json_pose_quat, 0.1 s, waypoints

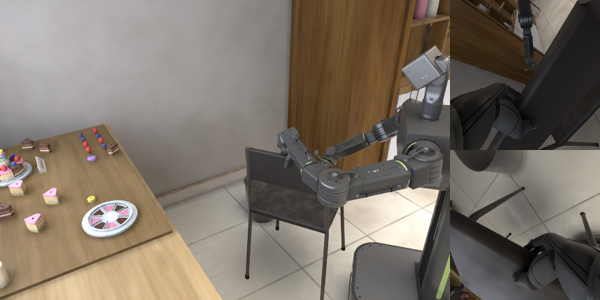R 486 -316 493, 51 86 0, 1 0 -100, 28, tips 14 20 104, 21 61 106, 3 62 105, -10 62 102, -22 61 92. L 542 40 809, 30 -6 -95, 19 98 0, 14, tips 15 -24 104, 19 -51 105, 3 -51 105, -11 -50 102, -23 -48 91. Base. Camera 305 1367 1642, 31 -81 -50, -94 -33 -5
{"right": {"position": [0.486, -0.316, 0.493], "rotation": [0.682, -0.682, 0.182, -0.189], "gripper": 0.028, "thumb": [0.014, 0.020, 0.104], "index": [0.021, 0.061, 0.106], "middle": [0.003, 0.062, 0.105], "ring": [-0.010, 0.062, 0.102], "little": [-0.022, 0.061, 0.092]}, "left": {"position": [0.542, 0.040, 0.809], "rotation": [0.154, 0.096, 0.983, -0.016], "gripper": 0.014, "thumb": [0.015, -0.024, 0.104], "index": [0.019, -0.051, 0.105], "middle": [0.003, -0.051, 0.105], "ring": [-0.011, -0.050, 0.102], "little": [-0.023, -0.048, 0.091]}, "base": [0.000, 0.000, 0.000]}

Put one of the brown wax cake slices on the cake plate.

{"right": {"position": [0.486, -0.316, 0.497], "rotation": [0.682, -0.683, 0.183, -0.184], "gripper": 0.014, "thumb": [0.019, 0.062, 0.082], "index": [0.016, 0.034, 0.096], "middle": [0.003, 0.047, 0.100], "ring": [-0.010, 0.055, 0.101], "little": [-0.023, 0.057, 0.092]}, "left": {"position": [0.539, 0.040, 0.815], "rotation": [0.155, 0.093, 0.983, -0.016], "gripper": 0.000, "thumb": [0.019, -0.064, 0.081], "index": [0.016, -0.029, 0.094], "middle": [0.004, -0.039, 0.099], "ring": [-0.010, -0.046, 0.100], "little": [-0.023, -0.047, 0.091]}, "base": [-0.020, 0.022, -0.121]}
